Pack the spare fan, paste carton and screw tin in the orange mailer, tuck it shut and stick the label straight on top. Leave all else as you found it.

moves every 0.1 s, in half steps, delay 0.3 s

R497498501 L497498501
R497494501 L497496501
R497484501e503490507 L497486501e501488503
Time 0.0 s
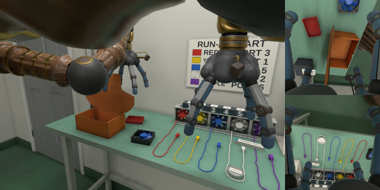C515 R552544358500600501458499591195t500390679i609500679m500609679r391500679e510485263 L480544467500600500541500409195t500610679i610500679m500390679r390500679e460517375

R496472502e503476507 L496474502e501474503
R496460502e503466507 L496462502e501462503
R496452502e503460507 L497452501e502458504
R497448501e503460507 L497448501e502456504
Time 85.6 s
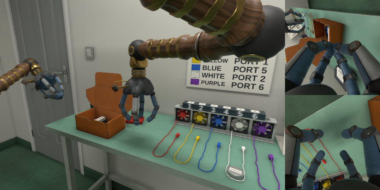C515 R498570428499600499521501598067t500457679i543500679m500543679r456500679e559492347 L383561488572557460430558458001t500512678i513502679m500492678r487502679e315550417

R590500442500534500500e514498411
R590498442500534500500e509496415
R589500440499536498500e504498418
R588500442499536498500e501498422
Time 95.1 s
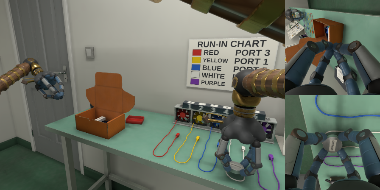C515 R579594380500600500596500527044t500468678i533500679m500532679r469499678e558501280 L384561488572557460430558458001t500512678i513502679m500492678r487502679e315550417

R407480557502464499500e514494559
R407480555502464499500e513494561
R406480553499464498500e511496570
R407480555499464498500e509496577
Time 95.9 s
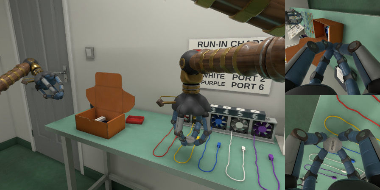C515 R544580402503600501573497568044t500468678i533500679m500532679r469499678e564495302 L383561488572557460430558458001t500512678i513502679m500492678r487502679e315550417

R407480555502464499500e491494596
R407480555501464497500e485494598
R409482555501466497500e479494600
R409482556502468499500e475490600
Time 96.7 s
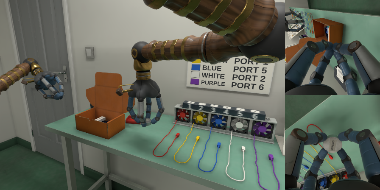C515 R501572429505600504523495597044t500468678i533500679m500532679r469500678e560492343 L383561488572557460430558458001t500512678i513502679m500492678r487502679e315550417

R410500558502476499500e444498591
R410502558502476499500e439500587
R410502558502476499500e434500584
R410502558502476499500e432498578
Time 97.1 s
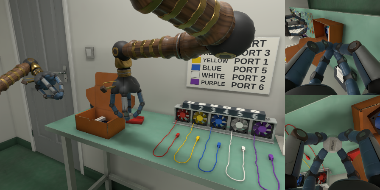C515 R480571443505600505502495600044t500468678i533500678m499532679r468499678e550491365 L383561488572557460430558458001t500512678i513502679m500492678r487502679e315550417

R410502558503476501500e425498577
R417500554503478501500e430496566
R450500532504486501500
R486498509
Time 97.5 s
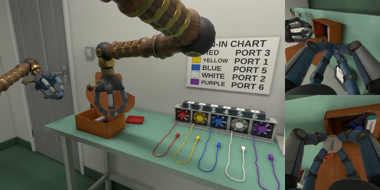C515 R460572456505600506483495598044t500468678i533500678m499532679r468499678e535490384 L383561488572557460430558458001t500512678i513502679m500492678r487502679e315550417

R503498497503500501500
hold
Ri490499496m501488495r508501497
hold
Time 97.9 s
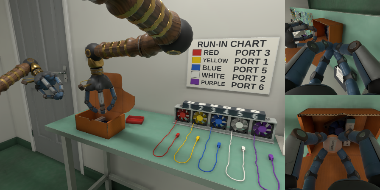C515 R448572464504600507472494596044t500468678i533500678m499532679r468499678e526490393 L383561488572557460430558458001t500512678i513502679m500492678r487502679e315551417

hold
hold
hold
hold
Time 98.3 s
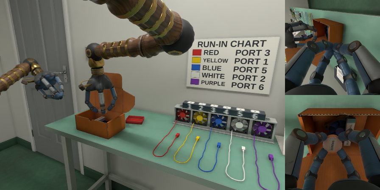C515 R449572464504600508473494596044t500468678i533500678m500532679r468499678e526490393 L383561488572557460430558458001t500512678i513502679m500492678r487502679e315551417

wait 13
Rt499507497i491501497
hold
hold
hold
hold
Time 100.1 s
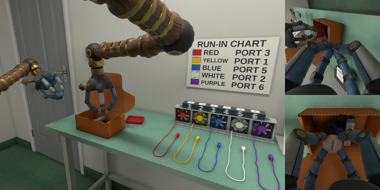C515 R449572464504600508473494596044t500468678i533500679m500532679r468499678e526490393 L383561488572557460430558458001t500512678i513502679m500492678r487502679e315551417

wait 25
R503514501
R504534505
R503552503
R505558502
R503552501t499507497i491500496m500487494e485522501
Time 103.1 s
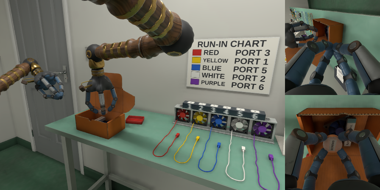C515 R449573464504600508473494596044t500468678i533500679m500532679r468499678e526490393 L383561488572557460430558458001t500512678i513502679m500492678r487502679e315551417

R502538499
R502528499
R502522499t499506498i493500497m500491496r506501498
R501512497t500502499i498500499m500497499r502500499
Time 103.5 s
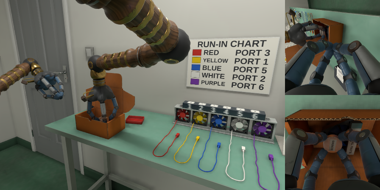C515 R449586466504600507473494596044t500468678i533500679m500532679r468499678e523496392 L383561488572557460430558458001t500512678i513502679m500492678r487502679e315550417

R501502497t500499500i501500500m500501500r499500500
Rt500499500i501500500m500501500r499500500
Rt500498500i502500500m500502500r498500500
Rt500498500i502500500m500502500r498500500
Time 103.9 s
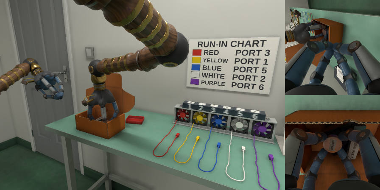C515 R449591466504600508473494596045t500467678i534500679m500532679r468499679e522499392 L383561488572557460430558458001t500512678i513502679m500492678r487502679e315550417

Rt500498500i502500500m500502500r497500500
Rt500498500i502500500m500503500r497500500
hold
Rt500499500m500502500r498501500
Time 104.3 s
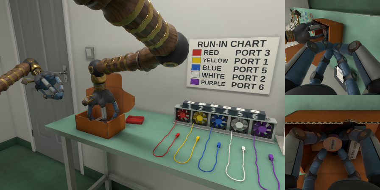C515 R450591466504600508473494596050t500465679i535500679m500534679r466499679e522499392 L383561488572557460430558458001t500512678i513502679m500492678r487502679e315550417

hold
hold
hold
hold
R503498497
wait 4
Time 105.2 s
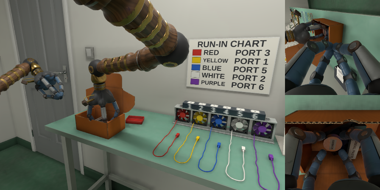C515 R450591466504600508473494596055t500463679i537500679m500537679r462500679e522499392 L383561488572557460430558458001t500512678i513502679m500492678r487502679e315550417

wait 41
R501478496 L530466496505502513500e476474527
R499452492t500502500i497500500m500497500r502500500 L561434494508502525500e449444555
R504428488501500502500t500504500i495500500m500495500r505500500 L571424491512502530500e443424574
R511418482503500508500t500504500i495500500m500495500 L571426491512502528500e470424580
R526432472508498518500t500504500i494500500m500495500r505500500 L571424492509502526500e502430586
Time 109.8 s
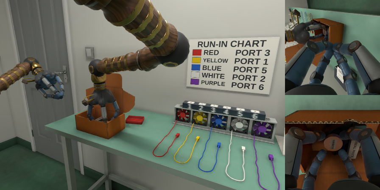C515 R450589466504600508473494596055t500463679i537500679m500537679r462500679e523498392 L386559488569560460428556459001t500512678i513502679m500492678r487502679e313548419

R538458464512498528500t500504500i494500500m500495500r505500500 L573424492509502526500
R537480466513498532500t500504500i494500500m500495500r505500500 L575426491512504528500
R526490476514498533500t500504500i494500500m500494500r505500500e555538407 L575428491512504528500
R515494482514498533500t500504500i494500500m500494500r505500500 L578436494512502528500
